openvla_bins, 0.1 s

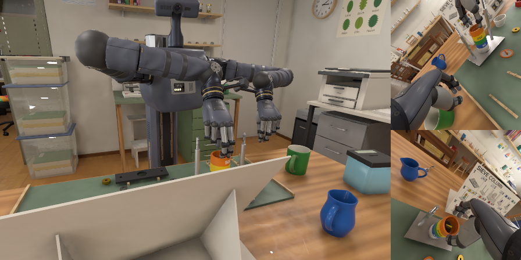R 73 51 617, -2 95 31, 18 31 -93, 53, tips 15 13 124, 24 80 125, 7 80 125, -10 40 65, -21 39 59. L 243 27 812, -2 95 30, -4 -31 95, 11, tips 15 -34 124, 24 -60 126, 6 -60 126, -10 -40 66, -21 -39 59. Base. Camera 411, 2 -95 -31

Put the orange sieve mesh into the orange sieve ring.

126 122 133 128 117 125 85 128 131 128 128 124 128 128 124 128 128 128 128 128 128 128 128 128 128 128 128 128 29 128 128 128 128 128 128 128 128 128 128 128 128 128 128 128 128 128 128
